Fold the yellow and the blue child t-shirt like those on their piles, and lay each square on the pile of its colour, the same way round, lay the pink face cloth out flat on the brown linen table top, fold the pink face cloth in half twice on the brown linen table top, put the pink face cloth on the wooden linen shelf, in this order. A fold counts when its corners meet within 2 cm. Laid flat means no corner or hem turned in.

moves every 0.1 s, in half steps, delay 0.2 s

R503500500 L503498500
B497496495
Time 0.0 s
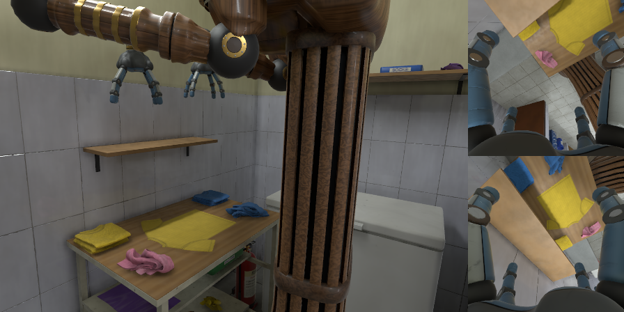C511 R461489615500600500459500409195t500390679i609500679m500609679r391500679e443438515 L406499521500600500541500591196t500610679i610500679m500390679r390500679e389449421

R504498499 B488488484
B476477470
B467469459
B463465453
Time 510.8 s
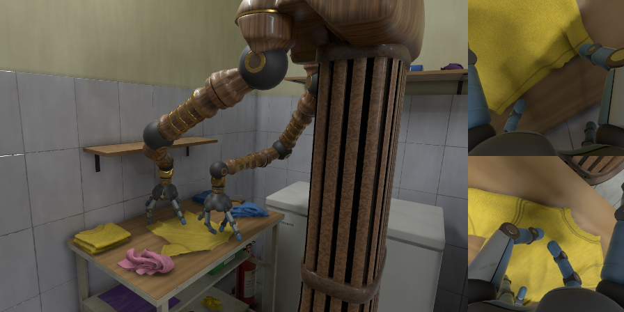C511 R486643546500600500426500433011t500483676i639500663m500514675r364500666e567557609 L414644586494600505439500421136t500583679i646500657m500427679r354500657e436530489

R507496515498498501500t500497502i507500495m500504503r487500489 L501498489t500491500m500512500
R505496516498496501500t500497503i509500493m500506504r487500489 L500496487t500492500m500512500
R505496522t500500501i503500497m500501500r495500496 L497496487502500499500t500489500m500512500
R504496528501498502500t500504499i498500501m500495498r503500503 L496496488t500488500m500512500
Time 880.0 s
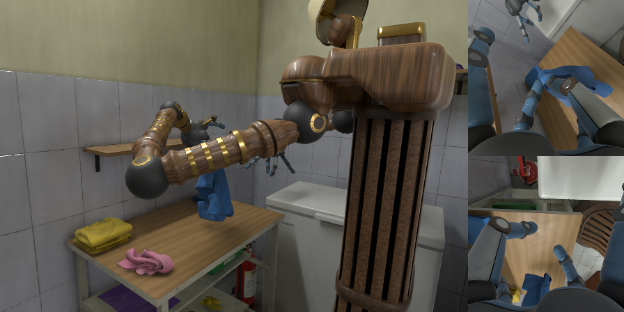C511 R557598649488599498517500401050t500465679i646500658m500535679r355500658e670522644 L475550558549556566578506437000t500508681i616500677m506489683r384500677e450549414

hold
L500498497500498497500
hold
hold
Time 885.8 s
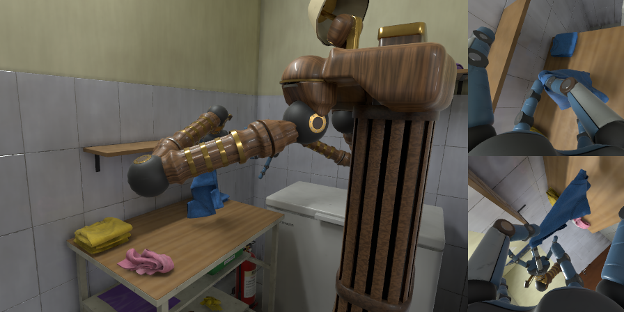C511 R522565609410532471534511407036t500472679i646500658m500528679r354500657e680581610 L473550571479553582597500525000t500507680i616500677m506488683r384500677e447550426

R442482456496496524500 L503500520498480501500
R444484458496496524500 L505500519500482500500
R448486460496496521500e446542484 L504498518501482502500
R450486463496498518500e449536487 L504498515501484502500
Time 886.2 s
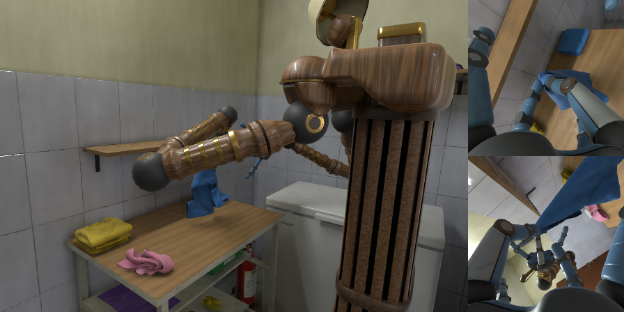C511 R509560600407514466536515408036t500472679i646500658m500528679r354500657e668593606 L473550576467553578592500539000t500507680i616500677m506488683r384500677e445550438

R456488466496498518500e450534486 L504498515500486500500
R462490471497498515500e456530486 L503500513500488500500
R479494483499500508500
hold
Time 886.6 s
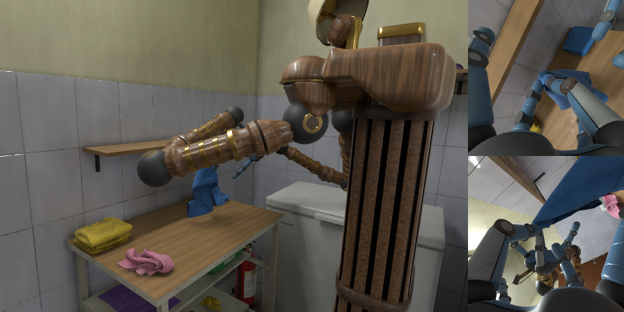C511 R499558593407501463536517408036t500472679i646500658m500528679r354500657e658600604 L473550580459553574588500548000t500507680i616500677m506488683r384500677e445549449

hold
hold
L502498499500498500500
hold
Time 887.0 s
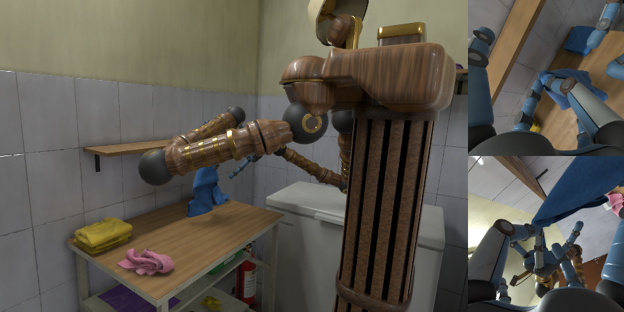C511 R498557592407500464536517408036t500472679i646500658m500528679r354500657e657601603 L473550580459553574587500549000t500507680i616500677m506488683r384500677e445549449

hold
R500498497
hold
hold
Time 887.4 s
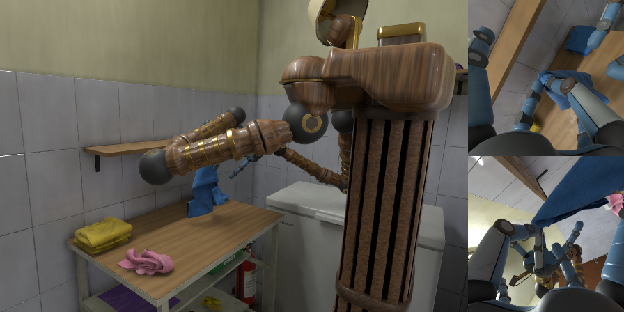C511 R498557592407500464536517408036t500472679i646500658m500528679r354500657e657601603 L473550580458553574587500550000t500507680i616500677m506488683r384500677e445549450

hold
hold
hold
hold
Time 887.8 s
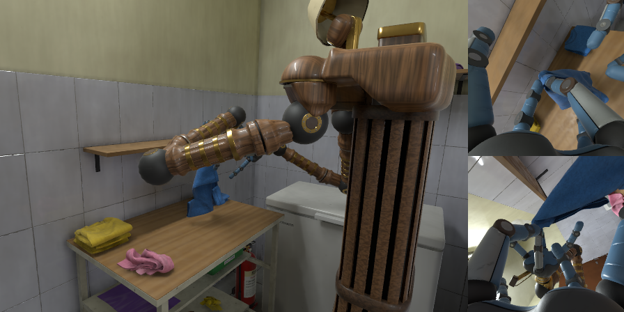C511 R498557592407500464536517408036t500472679i646500658m500528679r354500657e657601603 L473550580458553574587500550000t500507680i616500677m506488683r384500677e445549450

hold
hold
hold
hold
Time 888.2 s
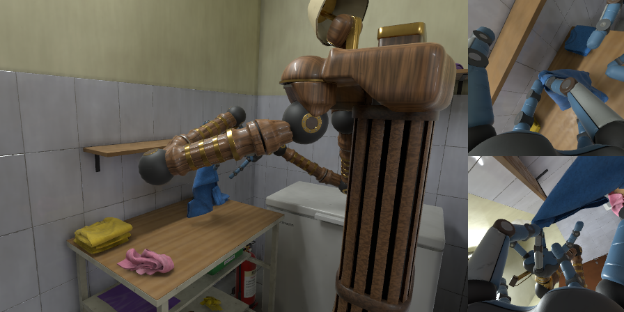C511 R498557592407500464536517408036t500472679i646500658m500528679r354500657e657601603 L473550580458553574587500550000t500507680i616500677m506488683r384500677e445549450

hold
hold
hold
hold
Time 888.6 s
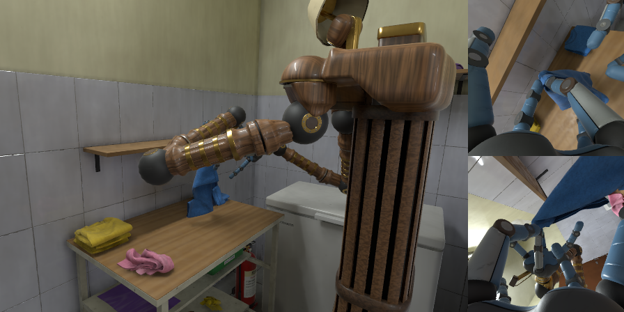C511 R498557592407500464536517408036t500472679i646500658m500528679r354500657e657601603 L473550580458553574587500550000t500507680i616500677m506488683r384500677e445549450

hold
hold
hold
hold
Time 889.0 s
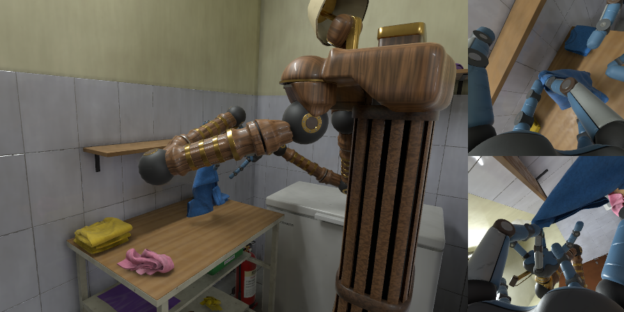C511 R498557592407500464536517408036t500472679i646500658m500528679r354500657e657601603 L473550580458553574587500550000t500507680i616500677m506488683r384500677e445549450

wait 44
R494500492
R487500487
R481500482
R478502479
R475502479
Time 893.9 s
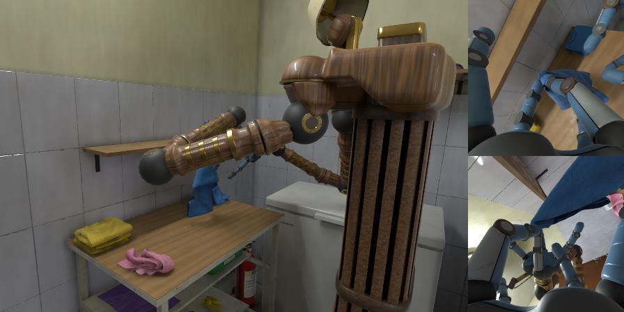C511 R495558590407500464536517408036t500472679i646500658m500528679r354500657e654602604 L473550580458553574587500550000t500507680i616500677m506488683r384500677e445549450

R474500480
R474500483
R472500484
R472498484
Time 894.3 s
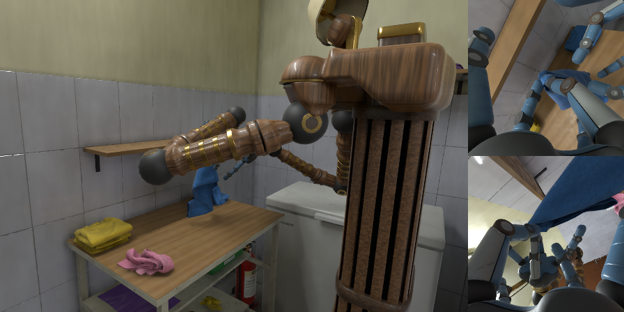C511 R489558586407500464536517408036t500472679i646500658m500528679r354500657e648603605 L473550580458553574587500550000t500507680i616500677m506488683r384500677e445549450

R474498487
R479498489
R483498491
R491498495
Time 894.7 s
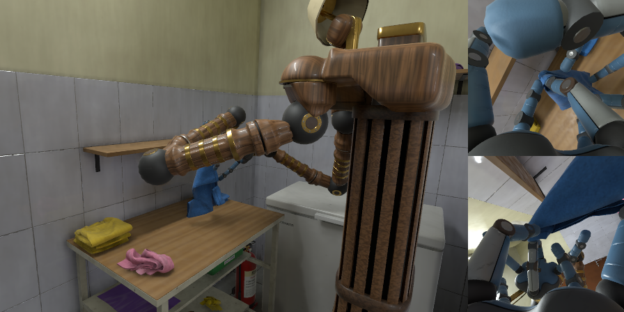C511 R483558584407500464536517408036t500472679i646500658m500528679r354500657e642604606 L473550580458553574587500550000t500507680i616500677m506488683r384500677e445549450

hold
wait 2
R502500496t500504500m500495500
hold
R503500498t500504500m500495500
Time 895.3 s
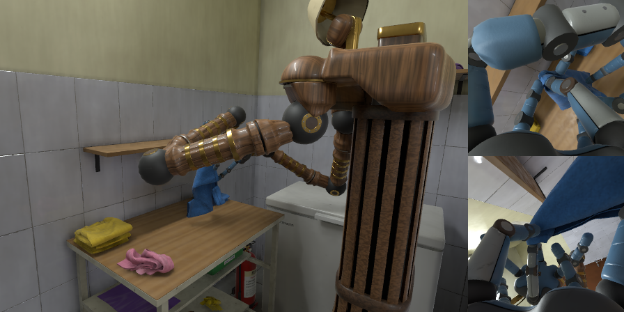C511 R482558584407500464536517408036t500472679i646500658m500528679r354500657e641604606 L473550580458553574587500550000t500507680i616500677m506488683r384500677e445549450

Rt500504500m500495500
Rt500504500m500495500
Rt500504500m500495500
Rt500504500m500494500
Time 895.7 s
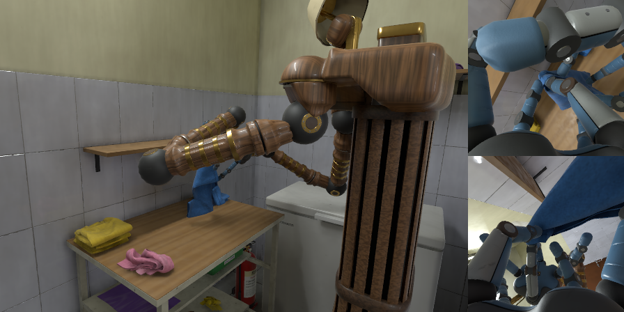C511 R482558583407500464536517408025t500477679i646500658m500522679r354500657e641604606 L473550580458553574587500550000t500507680i616500677m506488683r384500677e445549450

Rt500504500m500494499
Rt500504500m500494499
Rt500504500m500494500
Rt500505500
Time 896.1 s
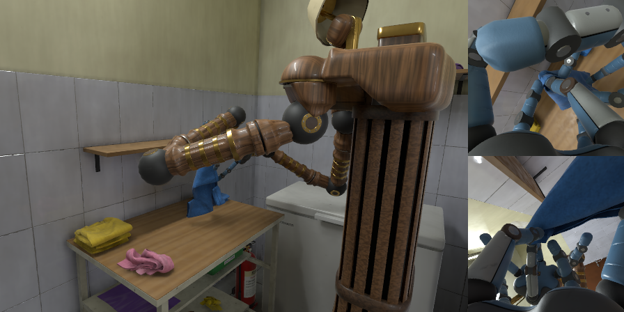C511 R482558583407500464536517408013t500482679i646500658m500515679r354500657e641604606 L473550580458553574587500550000t500507680i616500677m506488683r384500677e445549450

Rt500505500m500495500
Rt500505500m500494499
Rt500505500m500493501
Rt500505500m500493501
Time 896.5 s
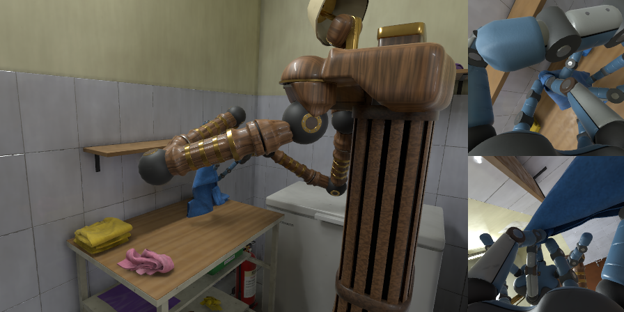C511 R482558583407500464536517408002t500488679i646500658m500510679r354500657e641604606 L473550580458553574587500550000t500507680i616500677m506488683r384500677e445549450

Rt500506499m500492499
Rt500508500
Rt500507497
Rt500510494i497500503m500486493r504500503
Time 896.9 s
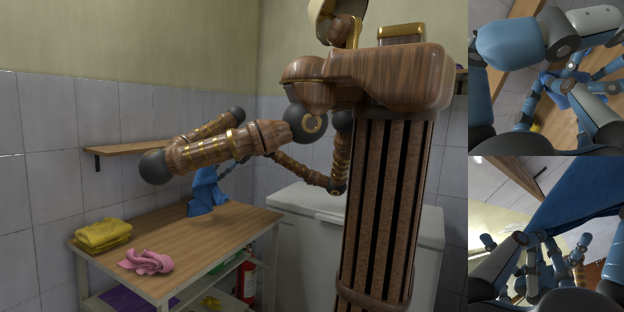C511 R482558583407500464536517408000t500489681i646500658m500508683r354500657e641604606 L473550580458553574587500550000t500507680i616500677m506488683r384500677e445549450

Rt500512492i493500506m500479490r508500506
Rt500513492i492500506m500479489r508500506
Ri492500506r508500506
Ri492500506r508500506
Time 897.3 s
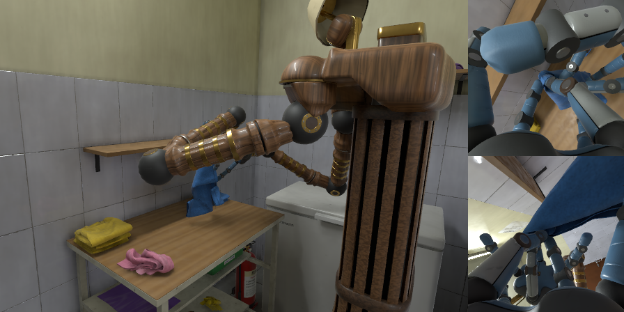C511 R482558583407500464536517408000t500490681i642500661m500508683r359500661e641604606 L473550580458553574587500550000t500507680i616500677m506488683r384500677e445549450

Ri492500505r508500505
Ri492500505r508500505
Ri492500505r508500505
Ri492500505r507500504
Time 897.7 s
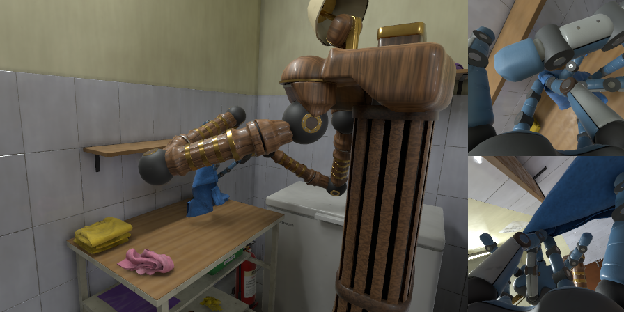C511 R482558583407500464536517408000t500490681i631500668m500507683r369500668e641604606 L473550580458553574587500550000t500507680i616500677m506488683r384500677e445549450

Ri492500505r507500504
Ri491500504r507500504
Ri492500504r506500503
Rr506500503
